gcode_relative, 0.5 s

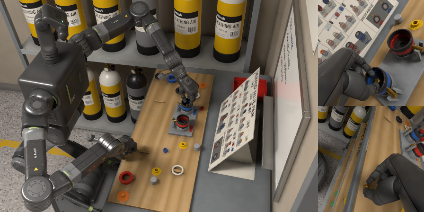R 327 -150 860, 0 0 -100, 21 98 0, 2, tips 15 33 124, 16 57 126, 6 44 73, -10 40 65, -21 39 58. L 550 177 909, 0 0 -100, -87 50 0, 7, tips 15 -31 124, 15 -62 126, 6 -44 72, -10 -40 63, -22 -40 57. Base. Camera 735 -979 2049, -19 68 -70, 97 23 -5

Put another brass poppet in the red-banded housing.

T1 G91 G1 X37.5 Y37.2 Z52.7 A0.0 B0.1 C-9.8 S0.0
T2 G91 G1 X27.4 Y25.5 Z63.7 A0.1 B0.0 C-1.9 S7.2
T2 M100 (thumb) 0.0 -1.4 -0.2
T2 M100 (index) 0.4 1.1 -0.9
T2 M100 (middle) 0.1 -0.1 1.7
T2 M100 (ring) 0.0 0.0 1.7
T2 M100 (little) -0.2 0.0 1.0
